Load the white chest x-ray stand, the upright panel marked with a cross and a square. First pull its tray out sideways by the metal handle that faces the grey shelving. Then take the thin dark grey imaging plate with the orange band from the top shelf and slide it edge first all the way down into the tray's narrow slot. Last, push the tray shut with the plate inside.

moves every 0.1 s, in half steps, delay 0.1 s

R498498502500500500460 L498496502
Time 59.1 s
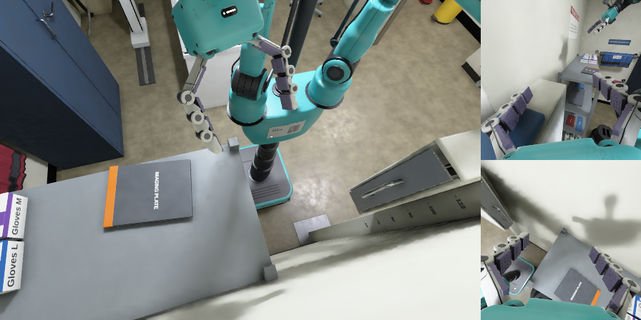C567 R503567287535573442419493442116e516569408 L636594318417507444444474579116e600567409

R509506505500498500460
R525520506500494500460
R549540509500490498500
R569560511500486498460 L498498504
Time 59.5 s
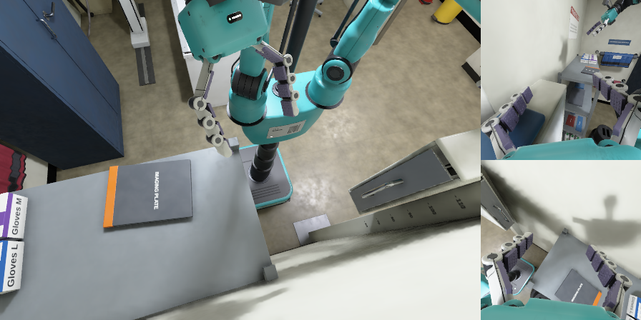C567 R505568287536573442420493441106e517569409 L636594318417507444444474579116e600567409

R586574513502484496460
R594580515502482496476
R596582512502480496500
R598584512500480498500
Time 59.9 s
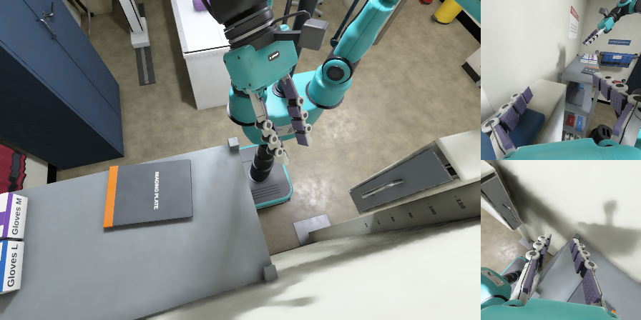C567 R519580289542573446425494434042e516571418 L636594318417507444444474579116e600567409

R598584512502480498500
R598584514502480496500
R598582514502480496500
R596582514502480496500
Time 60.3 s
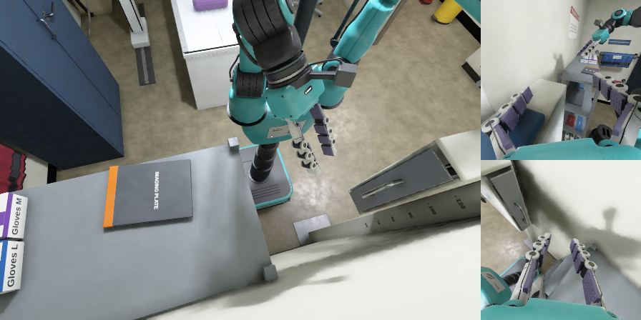C567 R538597290550572452434496425042e510573424 L636594318417507444444474579116e600567409

R596582514502480496500
R596584512502480496500
R598584512500480496500
R598584512500480496500
